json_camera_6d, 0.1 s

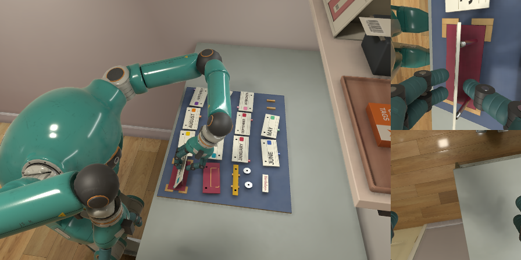R -161 258 708, 0 71 70, 27 -68 68, 126, tips 0 -75 146, 12 74 147, -12 74 147. L -36 119 1114, -46 58 68, 87 43 23, 15, tips 0 17 145, 12 -16 147, -12 -16 147. Base. Camera 1754, 0 -71 -70
{"right": {"position": [-0.161, 0.258, 0.708], "rotation": [-0.962, -0.189, 0.195, 0.272, -0.678, 0.683], "gripper": 0.126, "thumb": [0.000, -0.075, 0.146], "index": [0.012, 0.074, 0.147], "middle": [-0.012, 0.074, 0.147]}, "left": {"position": [-0.036, 0.119, 1.114], "rotation": [0.159, -0.695, 0.701, 0.875, 0.428, 0.227], "gripper": 0.015, "thumb": [0.000, 0.017, 0.145], "index": [0.012, -0.016, 0.147], "middle": [-0.012, -0.016, 0.147]}, "base": [0.000, 0.000, 0.000]}

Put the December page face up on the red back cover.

{"right": {"position": [-0.161, 0.258, 0.708], "rotation": [-0.962, -0.190, 0.196, 0.273, -0.678, 0.683], "gripper": 0.126, "thumb": [0.000, -0.075, 0.146], "index": [0.012, 0.074, 0.147], "middle": [-0.012, 0.074, 0.147]}, "left": {"position": [-0.036, 0.119, 1.113], "rotation": [0.158, -0.695, 0.701, 0.876, 0.427, 0.225], "gripper": 0.010, "thumb": [0.000, 0.013, 0.145], "index": [0.012, -0.011, 0.147], "middle": [-0.012, -0.011, 0.147]}, "base": [0.000, 0.000, 0.000]}
